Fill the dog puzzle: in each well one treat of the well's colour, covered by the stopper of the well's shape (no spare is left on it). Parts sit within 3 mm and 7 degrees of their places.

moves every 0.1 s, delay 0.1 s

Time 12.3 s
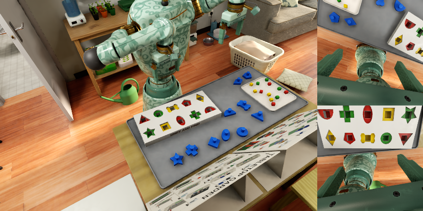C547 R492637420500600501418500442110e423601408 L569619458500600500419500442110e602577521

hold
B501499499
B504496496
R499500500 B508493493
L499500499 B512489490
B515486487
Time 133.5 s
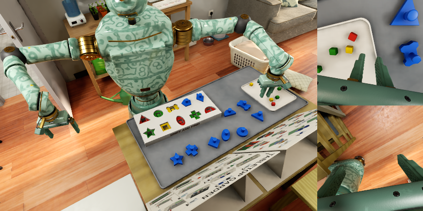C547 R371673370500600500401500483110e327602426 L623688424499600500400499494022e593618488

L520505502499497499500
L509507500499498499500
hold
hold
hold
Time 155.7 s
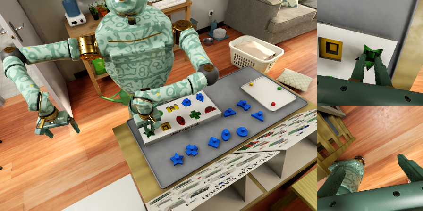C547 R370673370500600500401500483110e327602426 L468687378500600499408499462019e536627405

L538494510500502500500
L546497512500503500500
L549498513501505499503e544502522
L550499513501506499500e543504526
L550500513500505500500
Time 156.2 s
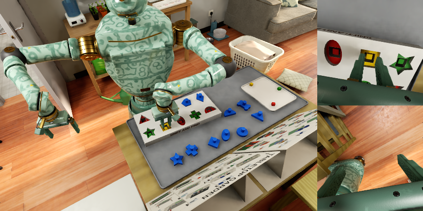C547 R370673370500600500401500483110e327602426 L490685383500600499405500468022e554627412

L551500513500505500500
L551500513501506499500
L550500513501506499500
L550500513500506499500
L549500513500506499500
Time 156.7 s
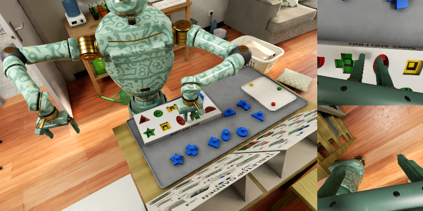C547 R370673370500600500401500484110e327602426 L518685390500600499402500478022e576627431

L549500512501505500500
L550499512501505500500
L550500513500506499500
L549499512500506499500
L549499512500506499500
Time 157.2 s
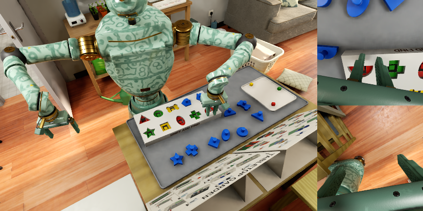C547 R371673370500600500401500483110e327602426 L546685397500600499401500489022e589625454

L550500512500506499500
L550500513500505500500
L550499513500505500500
L549499513500506499500
L549500512500506499500
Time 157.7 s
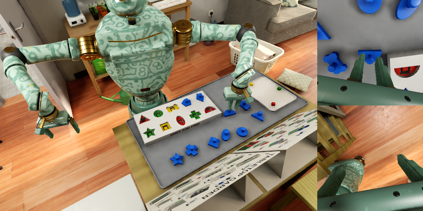C547 R370673370500600500401500484110e327602426 L574685404500600499400500500022e593622472

L550500512500506499500
L549500512500506499500
L549499512500506499500
L549500512500506499500
L550501513500506500500
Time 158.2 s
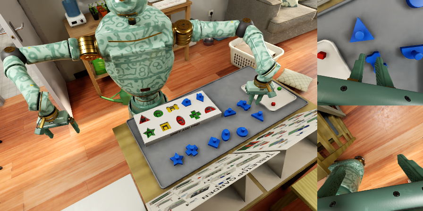C547 R370673370500600500401500483110e327602426 L604685411500600500401500513022e593619482

L549502513500505500500
L546503511500505499500
L540505509501505499500
L530507507500504499500
L516508504
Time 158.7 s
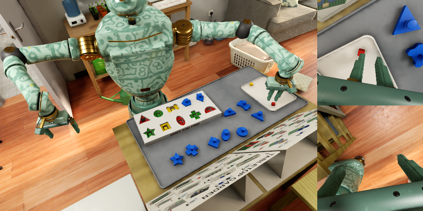C547 R371673370500600500401500484110e327602426 L628687417499600500402499522022e593621480

L506508502500501499500
hold
hold
hold
hold
L500500500
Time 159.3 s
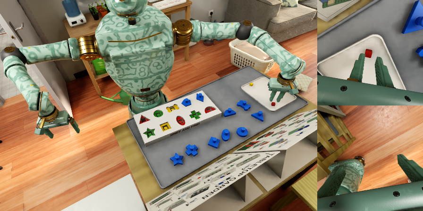C547 R370673370500600500401500483110e327602426 L629690417500600500403500523022e593621479

hold
L502504499
L503508499
L502510499
L501509500
L500507501
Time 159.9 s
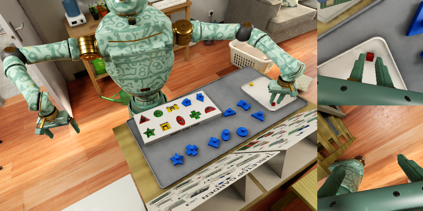C547 R371673370500600500401500483110e327602426 L630694416500600500403500523022e593623477

L500505501
hold
hold
L499500500500500500497
hold
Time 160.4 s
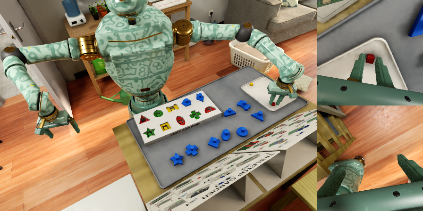C547 R370673370500600500401500484110e327602426 L630695417500600500403500523019e593623477

L500500500500500500497
hold
L500499500500500500497
hold
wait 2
L499490501
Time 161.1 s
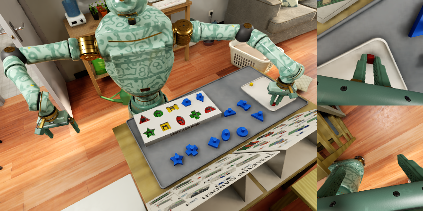C547 R370673370500600500401500484110e327602426 L630695416500600500403500523015e593623477

L496480500
L481478499500501500500
L465480497500503500500
L454485496500506500500
L448491495500507500500
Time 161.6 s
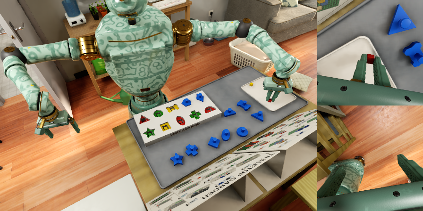C547 R370673370500600500401500484110e327602426 L617685415501600500404501527015e593619483

L446496495500508501500
L445498495501509501500
L445499495501509501500
L445500495500509501500
L446500496500509501500
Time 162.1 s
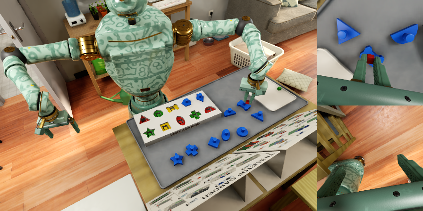C547 R370673370500600500401500484110e327602426 L590684413501600500409501541015e593618485

L446500495500509501500
L445500495500509501500
L445500495500509501500e499506474
L446500495500509501500
L447500495500509501500
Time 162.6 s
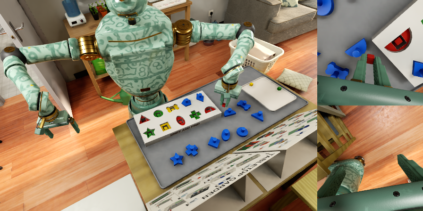C547 R370673370500600500401500484110e327602426 L557684409501600499418501558015e593622472

L446501496501509501500
L447500495501509501500
L447499495500508501500
L447499495500508501500
L446500495500509500500
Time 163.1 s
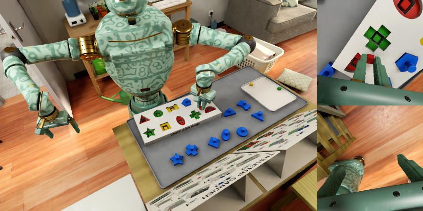C547 R371673370500600500401500483110e327602426 L527684407501600500429500570015e586629448

L447500495500509500500
L446499495500509501500
L447499495500509501500
L447500495500509501500
L446500495500509501500
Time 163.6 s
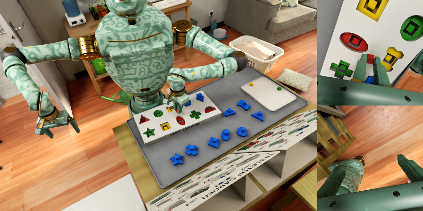C547 R370673370500600500401500483110e327602426 L500684404501600500441500581015e572631427

L447499495499509501500
L448500495499508501500
L449500495500508501500
L451500495500508501500e453505481
L458500495500507501500e459506487
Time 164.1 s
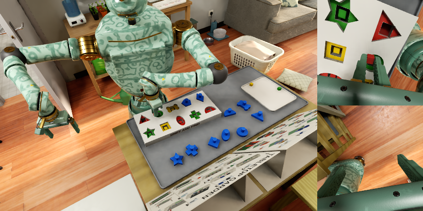C547 R370673370500600500401500484110e327602426 L468685401501600500456500590015e540632407

L466501496500506501500e467505491
L479502498499504501500e480504496
L489503499499502501500e490505499
L496502500
hold
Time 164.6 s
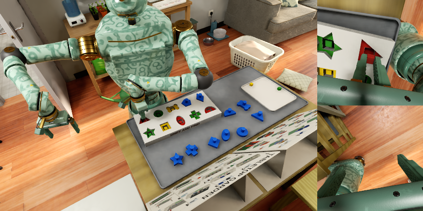C547 R370673370500600500401500483110e327602426 L457686400500600500462500593015e529634404

L501499500500500500500
hold
L500500500
L500504499
L501507498
L501508499
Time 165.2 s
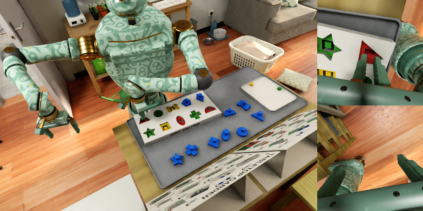C547 R370673370500600500401500484110e327602426 L457687400500600500462500593015e529635404

L500508500
L500506501
hold
hold
L500500500500500500503
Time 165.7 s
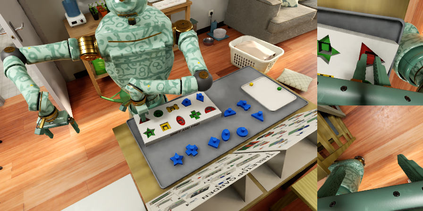C547 R370673370500600500401500484110e327602426 L457690400500600500462500593015e530637405

hold
hold
hold
hold
L502491498
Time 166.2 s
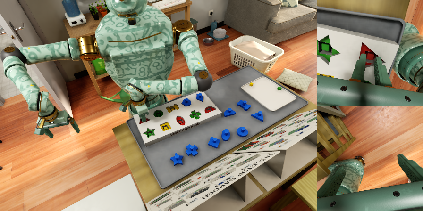C547 R370673370500600500401500484110e327602426 L457690400500600500462500593018e529637405

L506484494
L515485481500499500500
L524491468500497500500
L529495460500496500500e520501506
L531498458499495500512e518504506
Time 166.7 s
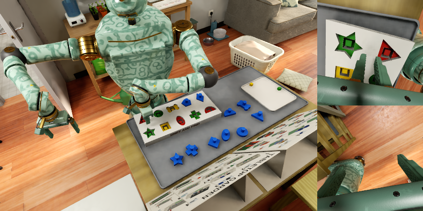C547 R370673370500600500401500483110e327602426 L465684389500600500460500591018e535633405

L533499457499494500500e515502505
L533499456500493500500e511501504
L532499457499493500500e506501503
L532500458499493500500
L532501458499494499500
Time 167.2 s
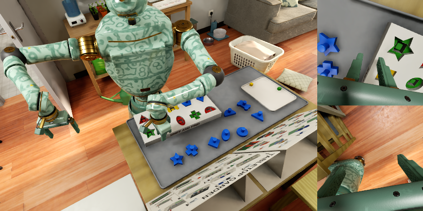C547 R370673370500600500401500483110e327602426 L483684365499600500449499586030e542634408

L530502459499494499500
L525502465499494500500
L520502473499496500500
L512504484499497500500
L505505493
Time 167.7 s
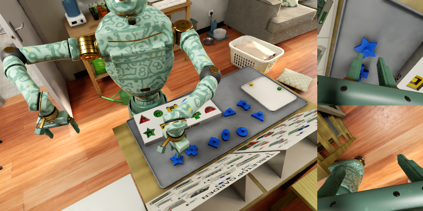C547 R370673370500600500401500484110e327602426 L497685346499600501441499580030e538633406

L501504498
hold
hold
hold
L499505499500500499500
L498511499
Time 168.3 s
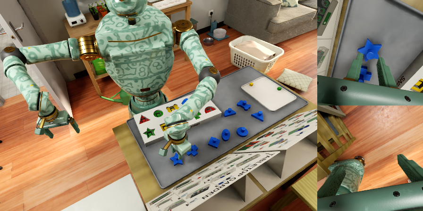C547 R370673370500600500401500483110e327602426 L498686345499600500440500580030e537634406

L498516500499499499500
L500517500
L500511501500500500500
L500504501
hold
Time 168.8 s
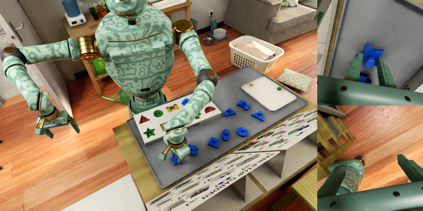C547 R370673370500600500401500483110e327602426 L497694344501600500439501579030e535638407

hold
L500499500500500500470
hold
hold
hold
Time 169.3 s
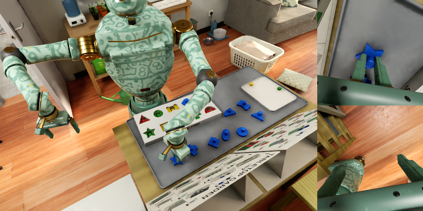C547 R370673370500600500401500484110e327602426 L497694344501600500439501579017e535638406

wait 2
L500491501
L498483503
L490479511500499500500
L482480521500497500500
L476485529500495501500
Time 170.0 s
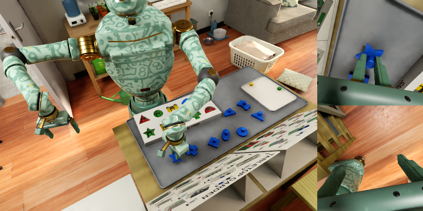C547 R370673370500600500401500484110e327602426 L494687348501600499438501579017e538634406

L471491533501493501500
L469495535501492500500
L468498535501492500500
L470499534501493501500
L471499534501493501500
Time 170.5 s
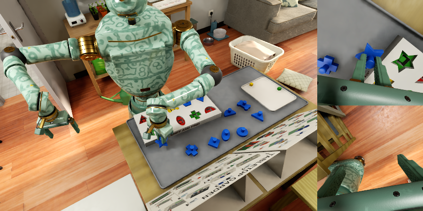C547 R370673370500600500401500484110e327602426 L478684365500600499428501570017e538632406

L475499529501493501500
L480499522501495500500
L486499515501497500500
L492499509500498500500
L496499505
